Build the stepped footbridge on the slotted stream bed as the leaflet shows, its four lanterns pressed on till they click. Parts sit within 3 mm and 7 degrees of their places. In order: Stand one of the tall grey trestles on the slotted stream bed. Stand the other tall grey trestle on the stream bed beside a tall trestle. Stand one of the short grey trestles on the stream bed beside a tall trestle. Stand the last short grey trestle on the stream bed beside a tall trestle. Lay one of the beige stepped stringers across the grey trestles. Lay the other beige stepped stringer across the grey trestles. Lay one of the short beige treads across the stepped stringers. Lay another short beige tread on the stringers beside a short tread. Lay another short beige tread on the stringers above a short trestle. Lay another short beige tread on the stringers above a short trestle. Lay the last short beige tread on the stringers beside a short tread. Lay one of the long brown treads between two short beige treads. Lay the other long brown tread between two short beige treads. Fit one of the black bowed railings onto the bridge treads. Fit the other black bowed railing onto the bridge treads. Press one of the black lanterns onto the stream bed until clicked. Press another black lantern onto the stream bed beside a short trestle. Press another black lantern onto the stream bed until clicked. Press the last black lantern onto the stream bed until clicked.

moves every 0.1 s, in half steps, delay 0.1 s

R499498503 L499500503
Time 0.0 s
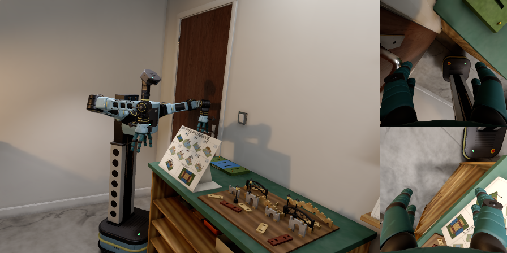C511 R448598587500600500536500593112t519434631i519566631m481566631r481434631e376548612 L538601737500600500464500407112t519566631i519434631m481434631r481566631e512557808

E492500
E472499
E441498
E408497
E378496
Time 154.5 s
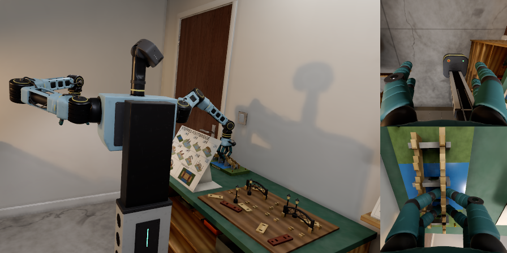C511 R573624663499600504416501445002t518491630i519509630m481509630r481491631e515528633 L354573594500600500586500551112t519566631i519434631m481434631r481566631e330530522

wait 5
R500498497498500499500
R498498499497500498500
R497498500493500495500
R497500500
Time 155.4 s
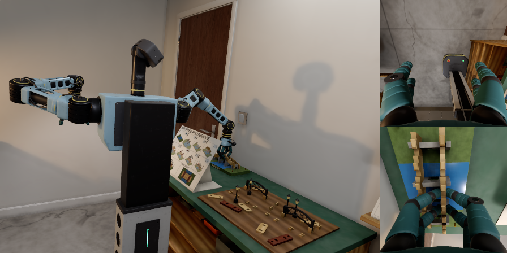C511 R573624663500600503416501445002t518491630i519509630m481509630r481491631e515528633 L354573594500600500586500551112t519566631i519434631m481434631r481566631e330530522

R498502499
R500504497498500499500
R500504497
R500504497
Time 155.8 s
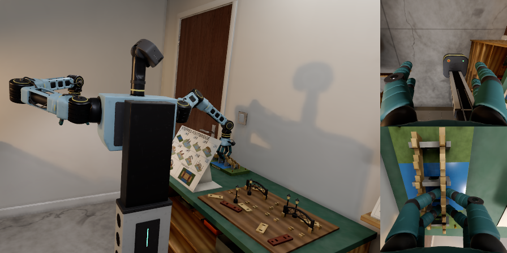C511 R573625663501600500416501445002t518491630i519509630m481509630r481491631e514530634 L354573594500600500586500551112t519566631i519434631m481434631r481566631e329530522

R500506497
R500508497
R500510497
R500512497
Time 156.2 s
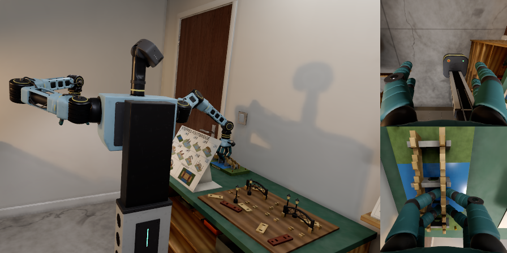C511 R573626663501600500416501445002t518491630i519509630m481509630r481491631e514531634 L354573594500600500586500551112t519566631i519434631m481434631r481566631e330530522

R500512497
hold
hold
hold
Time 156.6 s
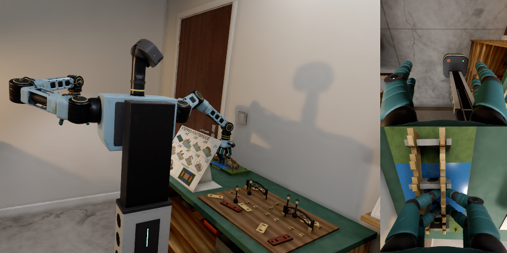C511 R573627663501600501416501445002t518491630i519509630m481509630r481491631e515531634 L353573594500600500586500551112t519566631i519434631m481434631r481566631e329530522

hold
R501500498
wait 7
Rt500510496i500483492m500482491r500518491
Rt500503499i500494498m500494498r500506498
Rt500499500i500501500m500501500r500499500
R501500498t500497500i500503500m500503500r500497500
Rt500497500i500503500m500503500r500497500
hold
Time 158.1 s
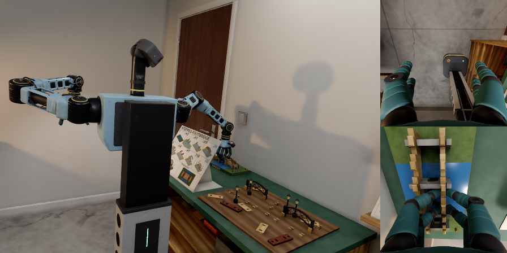C511 R573627663501600500416501445007t518488631i519512631m481512631r481489631e515531634 L354573594500600500586500551112t519566631i519434631m481434631r481566631e330530522

R500498497
hold
R498494496
R498478496t500499500i500501500m500501500r500499500
